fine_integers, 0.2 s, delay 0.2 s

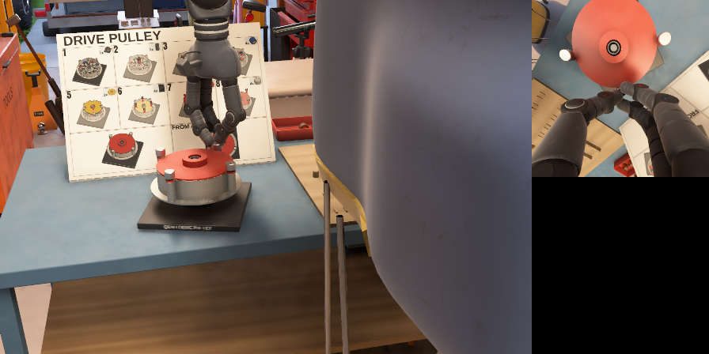R 649 173 118, -1 0 -100, 85 53 -1, 0, tips 0 -7 174, 15 9 178, -15 4 176. Camera -427 410 534, 87 -27 -42, -30 -95 -2
64921,17264,11832,-15122,-27423,94,0,0,-715,17436,1517,861,17796,-1517,420,17571

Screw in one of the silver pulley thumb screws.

65035,17185,11801,-14690,-27627,81,0,0,199,17009,1517,-158,17315,-1517,-62,17368
